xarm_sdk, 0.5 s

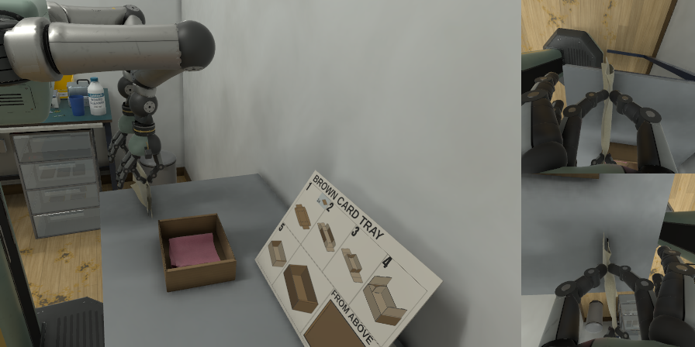R 337 -40 131, -3 -1 -100, -100 -4 4, 0, tips 0 -10 145, 23 78 145, 0 6 147, -23 78 145. L 326 149 130, -2 0 -100, 100 3 -2, 0, tips 0 11 145, 23 -77 145, 0 -6 147, -23 -78 145. Base. Camera 222 -1063 670, 39 80 -45, 91 -40 8
right.set_servo_cartesian([337.2, -39.6, 130.6, 178.0, -0.4, -87.9])
right.set_gripper_position(0)
right.move_thumb(0.0, -10.4, 144.5)
right.move_index(23.0, 77.5, 145.1)
right.move_middle(0.0, 6.4, 146.6)
right.move_ring(-23.0, 77.5, 145.1)
left.set_servo_cartesian([326.1, 149.2, 129.6, -178.8, 0.2, 92.0])
left.set_gripper_position(0)
left.move_thumb(0.0, 11.1, 144.8)
left.move_index(23.0, -77.4, 144.8)
left.move_middle(0.0, -6.4, 147.1)
left.move_ring(-23.0, -77.9, 145.0)
base.move(0.0, 0.0, 0.0)

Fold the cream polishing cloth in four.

right.set_servo_cartesian([334.2, -44.6, 121.0, 178.2, 0.0, -87.9])
right.move_thumb(0.0, -2.6, 141.9)
right.move_index(23.0, 78.0, 145.3)
right.move_middle(0.0, -5.6, 141.1)
right.move_ring(-23.0, 78.0, 145.3)
left.set_servo_cartesian([323.4, 144.4, 119.6, -178.9, 0.2, 91.9])
left.move_thumb(0.0, 3.4, 142.2)
left.move_index(23.0, -77.5, 144.8)
left.move_middle(0.0, 5.8, 141.6)
left.move_ring(-23.0, -78.0, 144.9)
